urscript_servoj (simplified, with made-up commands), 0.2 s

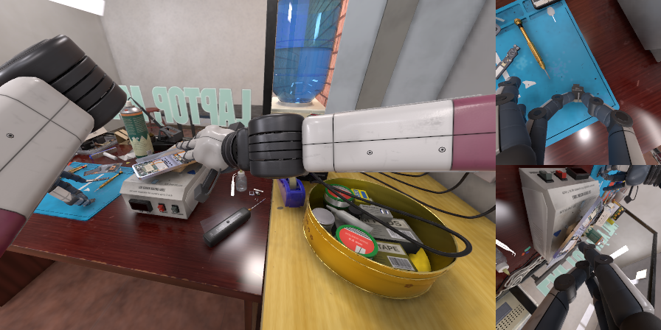R joints 149 6 79 101 46 27 -148, 621 264 1011, 40 85 -36, -49 52 69, 0, tips 0 20 141, 23 9 155, 0 35 158, -23 9 155. L joints 151 13 -79 100 87 -85 -42, 524 616 850, 42 -12 -90, -35 -94 -4, 9, tips 0 14 145, 23 -89 139, 0 -13 147, -23 -90 139. Torso joints 36. Camera 328 31 1181, 82 30 -49, 35 -94 0
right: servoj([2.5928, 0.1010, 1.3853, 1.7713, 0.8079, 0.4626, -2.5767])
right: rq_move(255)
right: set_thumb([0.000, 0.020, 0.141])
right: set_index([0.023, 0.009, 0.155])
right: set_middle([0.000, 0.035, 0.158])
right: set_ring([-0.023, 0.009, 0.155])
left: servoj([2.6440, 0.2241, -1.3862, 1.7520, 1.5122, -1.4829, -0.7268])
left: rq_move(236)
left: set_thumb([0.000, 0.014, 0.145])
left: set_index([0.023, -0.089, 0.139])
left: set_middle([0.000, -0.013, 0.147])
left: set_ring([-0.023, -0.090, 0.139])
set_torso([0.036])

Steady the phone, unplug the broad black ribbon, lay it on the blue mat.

right: servoj([2.5913, 0.1002, 1.3847, 1.7701, 0.8076, 0.4620, -2.5768])
right: set_thumb([0.000, 0.033, 0.131])
right: set_middle([0.000, 0.024, 0.155])
left: servoj([2.6455, 0.2212, -1.3873, 1.7560, 1.5104, -1.4833, -0.7276])
left: rq_move(255)
left: set_thumb([0.000, 0.010, 0.144])
left: set_middle([0.000, -0.008, 0.145])
left: set_ring([-0.023, -0.089, 0.139])
